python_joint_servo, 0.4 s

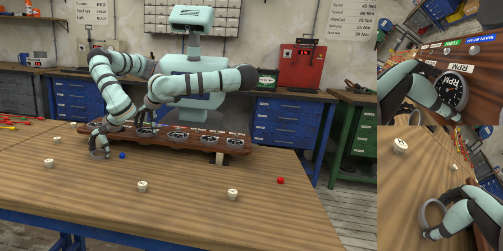R joints 109 42 -111 77 -121 119 -58, 560 -227 14, 0 0 -100, -35 -94 0, 58, tips 13 5 105, 20 76 105, 6 76 105. L joints 106 29 -83 85 -72 67 107, 433 -105 79, -2 1 -100, 52 86 0, 81, tips 12 7 104, 20 -87 105, 6 -88 105. Torso joints 167. Base. Camera 1295 215 390, -94 -17 -30, -20 98 6
right.servo_j([1.909, 0.740, -1.929, 1.351, -2.108, 2.073, -1.009])
right.gripper.move(0.058)
right.move_thumb(0.013, 0.005, 0.105)
right.move_index(0.020, 0.076, 0.105)
right.move_middle(0.006, 0.076, 0.105)
left.servo_j([1.845, 0.510, -1.451, 1.488, -1.251, 1.171, 1.867])
left.gripper.move(0.081)
left.move_thumb(0.012, 0.007, 0.104)
left.move_index(0.020, -0.087, 0.105)
left.move_middle(0.006, -0.088, 0.105)
torso.move(0.167)
base.move(0.000, 0.000, 0.000)

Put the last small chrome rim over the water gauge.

right.servo_j([1.948, 0.757, -1.938, 1.368, -2.097, 2.097, -1.031])
right.gripper.move(0.043)
right.move_thumb(0.013, 0.024, 0.103)
right.move_index(0.019, 0.064, 0.105)
right.move_middle(0.006, 0.065, 0.104)
left.servo_j([1.863, 0.517, -1.442, 1.496, -1.250, 1.174, 1.877])
left.move_thumb(0.013, 0.008, 0.104)
left.move_middle(0.005, -0.087, 0.105)
